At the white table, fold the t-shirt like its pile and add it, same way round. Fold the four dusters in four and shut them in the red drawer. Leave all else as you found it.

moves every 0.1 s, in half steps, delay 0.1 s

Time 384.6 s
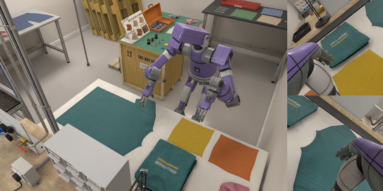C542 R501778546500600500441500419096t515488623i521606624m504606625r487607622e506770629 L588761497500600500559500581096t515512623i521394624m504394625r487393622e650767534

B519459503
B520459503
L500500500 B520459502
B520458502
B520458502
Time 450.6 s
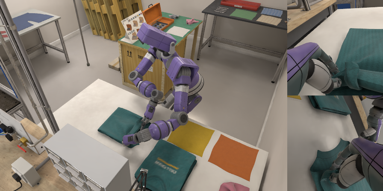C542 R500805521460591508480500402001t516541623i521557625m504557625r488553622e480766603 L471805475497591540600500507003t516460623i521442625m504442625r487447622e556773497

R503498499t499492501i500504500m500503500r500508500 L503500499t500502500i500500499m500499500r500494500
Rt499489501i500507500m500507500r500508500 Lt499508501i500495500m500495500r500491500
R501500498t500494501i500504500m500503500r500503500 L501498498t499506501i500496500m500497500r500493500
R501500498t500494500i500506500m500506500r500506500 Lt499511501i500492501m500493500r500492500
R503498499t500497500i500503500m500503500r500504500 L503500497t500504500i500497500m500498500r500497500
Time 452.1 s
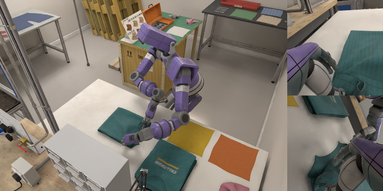C542 R502798519462592509477500403046t515517624i521577625m504577625r487578622e483765599 L474798473497592538600500507044t515482624i521424625m504423625r487423622e559770495

R499454497497520492500t500496500i500504500m500504500r500503500e497474480 L498454499492502499500t500505500i500496500m500496500r500495500
R487460499495526491500r500502500e488464480 L490460503492502499500t500502500r500498500
R480466503495530491500e486464486 L483466506490502498500t500503500i500497500m500497500r500497500
R474470505495530491500t500498500m500501500r500502500e484468491 L475470509489502500500t500502500
R467472506495530491500i500501500e480468496 L470474510489504500500
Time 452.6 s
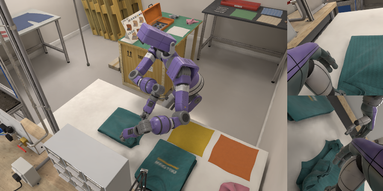C542 R500789519471595512457498410053t515513624i521581625m504581625r487581622e481759596 L471789474498595531600500506053t515487624i521419625m504419625r487419622e557767492

R460476508495530491500m500501500e478470502 L467478513491504501500t500502500i500499500m500499500r500499500
R458482509495530491500i500501500r500501500e477470504 L463480511489502500500t500501500
R458486509495530491500t500499500i500501500m500501500e476470506 L461484510489502500500t500501500i500499500m500499500r500499500
R456488508495530491500e477472508 L461488510489502500500
R454492508495530491500e478474511 L464492509489502500500
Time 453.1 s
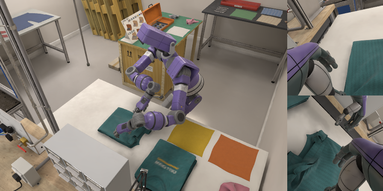C542 R490784521483598513434499425056t515512624i521582625m504582625r487583622e475751596 L462783476499598521600500503056t515489624i521418625m504418625r487418622e550765492

R456496508494530493500e480476512 L465498507492504499500
R453500509493530495500e480476512 L465500506492504499500
R451502510493530495500e480478513 L465502506491504501500
R447504509493530497500e480476513 L464506505493504501500
R442508509493530497500e480472513 L462508504493504501500
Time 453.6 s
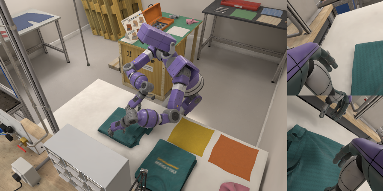C542 R476783524492599510414499449056t515511624i521582625m504582625r487583622e469743600 L451783478500599513600500499056t515489624i521418625m504418625r487417622e539763494

R438510510493530497500e480466513 L461510502491504501500
R435512511493530497500e481472514 L459512501491506501500
R434514510493530497500e489490513 L457514500491504501500
R429518511493530497500e493506512 L459518501493504501500
R426520512493530497500e493508512 L458520498493504501500
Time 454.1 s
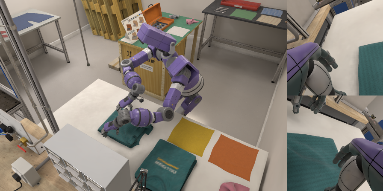C542 R458787527498600505403499476056t515511624i521582625m504582625r487583622e465739604 L440787478500600506600500495056t515489624i521418625m504418625r487417622e530760497

R429522511494528498500e496512509 L460524499491504501500
R434522510494526500500e498510506 L461522500491504501500
R448520507494520500500e500510504 L468518498
R464514505496514500500 L477514497497502501500
R481508503 L489508500497502501500
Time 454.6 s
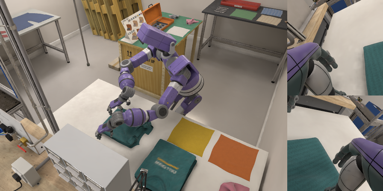C542 R443792529500600500400500497056t515511624i521582625m504582625r487583622e464741606 L431792478500600501600500492056t515489624i521418625m504417625r487417622e521758501

R496502500500502500500
R500500500
hold
B500500499
B497504490
B491511474
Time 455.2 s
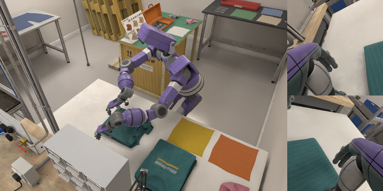C542 R442793529500600500400500498056t515511624i521582625m504582625r487583622e465741606 L431793478500600500600500491056t515489624i521418625m504417625r487417622e521758501

B485518456
B481524443
B479527437
B479526438
B482522447
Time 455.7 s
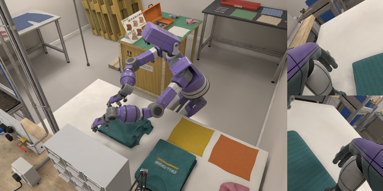C542 R442793545500600500401500517056t515511624i521582625m504582625r487583622e480741617 L421793497500600500596500472056t515489624i521418625m504417625r487417622e513758503

B487517459
B493509477
hold
hold
hold
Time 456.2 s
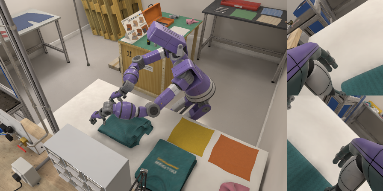C542 R443793554500600500404500527056t515511624i521582625m504582625r487583622e486741621 L417793508500600500593500463056t515489624i521418625m504417625r487417622e510758504

hold
hold
hold
hold
R500506502 L500506502
R502514502498502498500 L502514502498502498500
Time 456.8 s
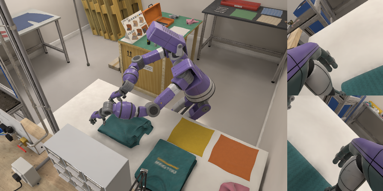C542 R443793554500600500404500527056t515511624i521582625m504582625r487583622e486741621 L417793508500600500593500463056t515489624i521418625m504417625r487417622e510758504

R502524502499502494500 L502524502499502494500
R500532504499502494500 L502532504499502494500
R500538504499504494500 L501538506497502494500
R501540506497504492500 L504542504497504492500
R502538504497502492500 L502538502497504492500
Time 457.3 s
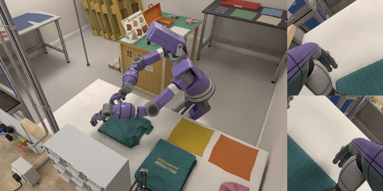C542 R443800555504600499404505529056t515511624i521582625m504582625r487583622e487745621 L418800509504600498592495462056t515489624i521418625m504417625r487417622e509759506

R500540504499502492500 L500540502497502494500
R500540500498502496500 L500538502
R500536500 L500534500498500498500
R500528500 L500528500
R500518500 L498518500
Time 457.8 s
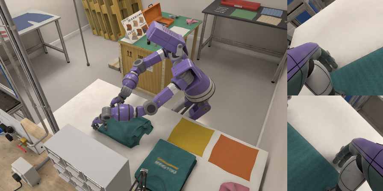C542 R443811555510599497405510530056t515511624i521582625m504582625r487583622e489751620 L418811509510599496591489460056t515489624i521418625m504417625r487417622e507759510

R500510500 L500510500
hold
Rt501501501 Li500499500
Lt501500500i500498500
Ri500501501m500501501 Lm500499500
Rt501503500i500499500m500499500r500498500 Lt501498500i500501500m500501500r500501500
Rt501504500i500498500r500494500 L502508498t501495500i500502500r500506500
R502510500t501510499i500494500m500497500 Lt501490500i500505500m500503500
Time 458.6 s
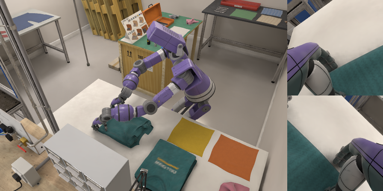C542 R443811555509600497405510530057t514511625i521582625m504582625r487582622e489751620 L418811510509599496591490460056t515489624i521418625m504418625r487418622e507759511

R504508498t502517498i500490499m500496499 L504508496t501484499i500509500m500504500
R506508499t502519497i500488499m500495499r500498500 L506508497t501482497i500511499m500505499r500503500
Rt502519497i500489499m500493499r500496500 Lt502478496i499512498m500507499r500504500
R500508502t502518497i500491499m500492500r500494500 L502508498t502481496i499510498m500508499r500506500
R500508502i500492499m500493500r500493500 L502508498t501487498i500507499r500506500
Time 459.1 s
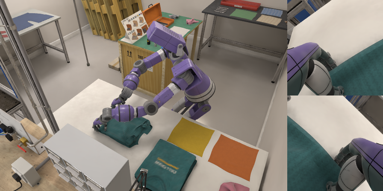C542 R445812555510599496405510530030t516527622i521569624m504575624r487575622e490751620 L419812509510599495591489460029t515472622i521431624m504425624r487426622e508759510

R502506502t501509498m500495500r500494500e498496498 L504508498t501493499m500505500r500506500
Rt500504500m500496500r500494500 Lt500497500i500503500r500505500
R500508500t500501500i500499500r500495500 L504508498i500503500m500503500r500504500
R502508500t499500501 Lt500499500r500503500
R504508500i500499500m500499500r500497500 L504508496t501498500i500503500m500502500r500503500
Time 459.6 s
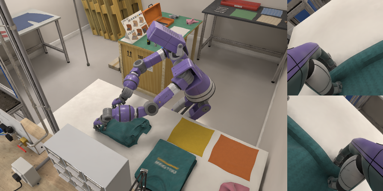C542 R445812554510599496405510530019t516533622i521565624m504568624r487566622e489751620 L419812509509599495591490460020t515467622i521434624m504431624r487433622e508760509

R504508500t500504500i500496500m500498500 L504508496t501494499i500505499m500503500
R506508499t500505499i500495500m500497500 L506508497t501492499i500506499m500503500
Rt501512496i499491498m500495499r500498500 L506508497t502488497i499509498m500505499r500502500
R504508498t501512496i499490497m500495499r500497500 L506508497t502488496i499509498m500505499r500503500
R504508500t501512496m500496499 L506510497t502488496i499510498m500506499
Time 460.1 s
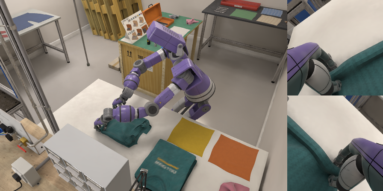C542 R446812554509599496405510530013t516536622i521563625m504564624r487563622e489751620 L420811508509599496591490460013t515464622i521437624m504434624r487436622e509761508

R506508501i500491497m500496499 L505508494t502488496r501503500
R506508501t501510497i500490497r500498500 L505508494i500510497
R506508499 L507508495t502488496i500510497m500505498r500503500
Lt502487496m500505498
R506508499t500510497i500489497m501496499r500498500 L507510495i499510497
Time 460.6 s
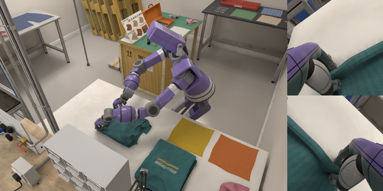C542 R447812554509600496405510530008t517540621i521563624m504562624r487560622e490751620 L421811508509599496591490460010t515462622i521438625m504436625r488439622e510761507

R506508499 Li499511497m500506499r500502499
R506508499m500495499 L507508495
R506508499t500511496i499488497r500498499 L507508495t503487495
R506508499 L507510495i500512496r500502500
R506508499 Lt503486495m501506497
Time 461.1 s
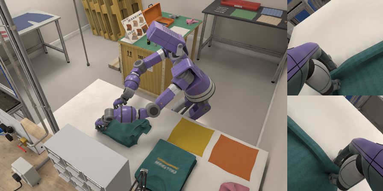C542 R448811554509600496405510530007t517540621i521562625m504562624r487559622e490751620 L422811508509600496591490460009t514462622i520438625m504437625r487441622e512762507

Rt500512496i499488496m501495498r500498500
hold
Lm500506498
Ri500487496m500494498
hold
Rt500512495r501498499
Rt500513495
hold
hold
Rr500498500
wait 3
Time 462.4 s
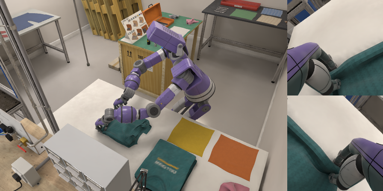C542 R448811554509600496405510530006t517540622i522561625m504561625r487557622e490751620 L422811508509600496591490460009t515462622i521438625m504437625r487442622e512762507

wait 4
L504508496
R504498498502500500500 L507498495500500500500
R506486497502500502500 L507486495502500502500
R508468495504500504500 L507468495504500504500
R508452497505500507500i499488496m500495498r500498499 L507454495505500507500r501501500
R508442497505500509500 L509444495505500509500m500506498
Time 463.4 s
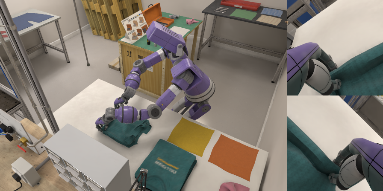C542 R450805553506600499405506531005t517540622i522560625m504559624r487557622e489749619 L424805507506600498591494460009t515462622i521439625m504438625r487442622e514763503

R508438497505500510500i499488496e488466495 L509440495505500510500
R506438497507498511500t500513495 L508438495505498512500m500506498
R504440498507496513500m500495499 L512438495507496513500t502485495
R502440498507494515500 L515438493507494513500
R502440500509494515500t501514495 L515440493509494515500i499512496r500501499
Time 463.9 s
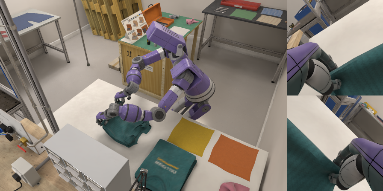C542 R451790552496600504404495529004t517540622i521560625m504559625r487556622e487742619 L426790506496600503592505461008t515462623i521439625m504438625r488443622e519763498

R504438500509492515500i499487496m501495498r500498500 L515440493509492515500t502484494m500507497
R504438500509492515500e494464499 L515440493509492515500
R502440502507494515500t500514494m500494497r500497500e494460499 L514440495509494515500r500501500
R502440500507492515500t500515494i499486495e492446499 L514440495507492517500
R500440502507490517500e492440505 L516440495507488517500
